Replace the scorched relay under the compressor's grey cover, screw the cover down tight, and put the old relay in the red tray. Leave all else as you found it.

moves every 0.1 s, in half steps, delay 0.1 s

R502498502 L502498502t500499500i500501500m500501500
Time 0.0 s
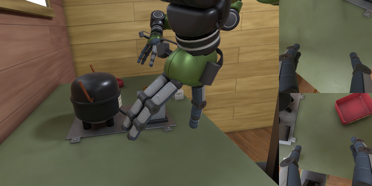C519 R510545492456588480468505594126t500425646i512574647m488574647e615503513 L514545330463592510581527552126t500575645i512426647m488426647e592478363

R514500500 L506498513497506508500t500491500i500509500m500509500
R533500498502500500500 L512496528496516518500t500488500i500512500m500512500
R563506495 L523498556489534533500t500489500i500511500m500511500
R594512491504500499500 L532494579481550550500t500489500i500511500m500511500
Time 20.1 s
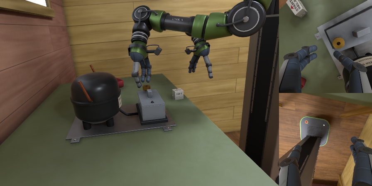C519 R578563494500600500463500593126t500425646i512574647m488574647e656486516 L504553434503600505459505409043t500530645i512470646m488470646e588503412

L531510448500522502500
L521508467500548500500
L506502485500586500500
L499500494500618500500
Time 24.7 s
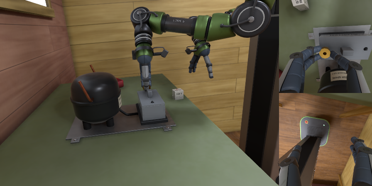C519 R579563493500600500463500593126t500425646i512574647m488574647e656486516 L508555426500600505500505400019t500519644i512482646m488483646e588504410

hold
hold
hold
L501484506500504500500
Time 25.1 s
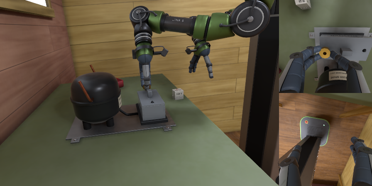C519 R579563493500600500463500593126t500425646i512574647m488574647e656486516 L508554426500600505503505400019t500518644i512481646m488483646e588504410

L500476516500512500500
L496484546500534502500
L492506576502558502500
L488526605502580502500
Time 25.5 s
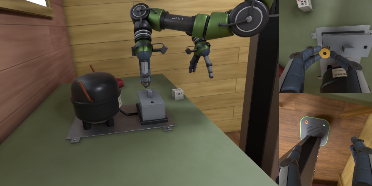C519 R579563493500600500463500593126t500425646i512574647m488574647e656486516 L507552429500600505494505400019t500518644i512482646m488483646e588503411

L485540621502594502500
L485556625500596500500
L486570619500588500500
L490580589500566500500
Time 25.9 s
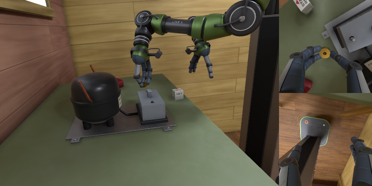C519 R579563493500600500463500593126t500425646i512574647m488574647e656486516 L505558447503600505449505414019t500518644i512482646m488483646e587503415

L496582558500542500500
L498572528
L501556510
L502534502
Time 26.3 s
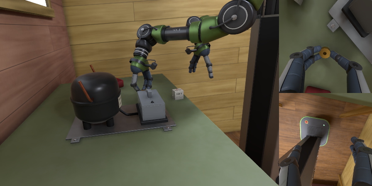C519 R579563494500600500463500593126t500425646i512574647m488574647e656486516 L503570456504600503431505428015t500516643i512482646m488487645e584501419

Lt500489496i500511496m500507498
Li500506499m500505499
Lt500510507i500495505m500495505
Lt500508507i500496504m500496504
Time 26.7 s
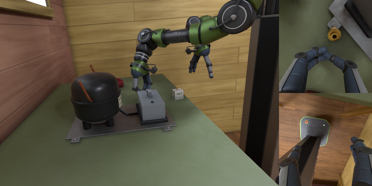C519 R579563493500600500463500593126t500425646i512574647m488574647e656486516 L504573457504600504430505429000t500503639i512495643m488495643e584501419

Lt500505505i500499503m500499503
Lt500502502i500500501m500500501
L502490498496502497500t500511500i500488500m500488500
L500476498493506493500t500517500i500482500m500482500
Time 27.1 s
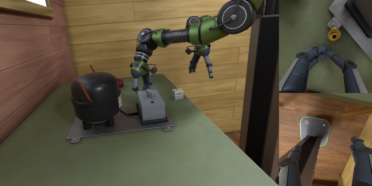C519 R579563494500600500463500593126t500425646i512574647m488574647e656486516 L504573457504600504430505429001t500511645i512492647m488492647e584501419

L503464492486512486500i500484500
L509460481478516481500
L515466468473520476500
L520478458471520474500
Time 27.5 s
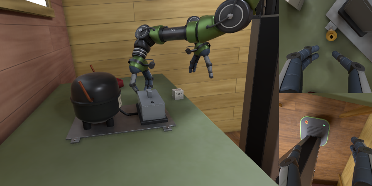C519 R579563494500600500463500593126t500425646i512574647m488574647e656486516 L504569455511599496427505432034t500526645i512475646m488475647e582500421

L520488458475518476500
L517494466480514481500
L513498476487510488500
L510500485493506493500
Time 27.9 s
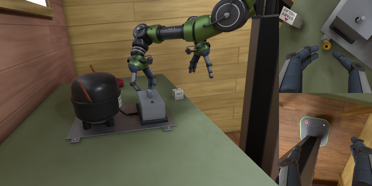C519 R579563494500600500463500593126t500425646i512574647m488574647e656486516 L507567449521596482421506439035t500527645i512474646m488474647e580499422

hold
L503500496498502498500
hold
hold
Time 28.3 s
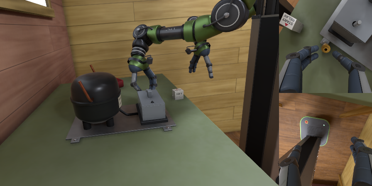C519 R579563494500600500463500593126t500425646i512574647m488574647e656486516 L508567448523595479420506440035t500527645i512474646m488474647e580499422

hold
L503506496500496500500
L503516492500492498500
L505524491500490498500
L506528489502492498500
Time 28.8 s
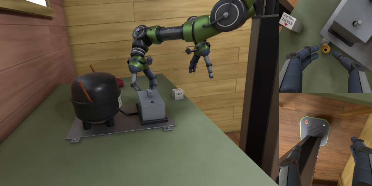C519 R579563494500600500463500593126t500425646i512574647m488574647e656486516 L508568447524595479421507439035t500527645i512474646m488474647e579499422

L505526491
L507524493
L505516495500498500500
L505510497
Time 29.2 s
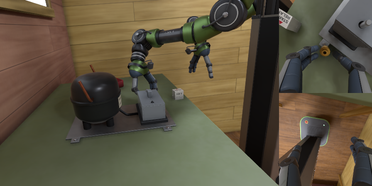C519 R579563494500600500463500593126t500425646i512574647m488574647e656486516 L508572446526595481423508437035t500527645i512474646m488474647e579499422

hold
hold
hold
hold
hold
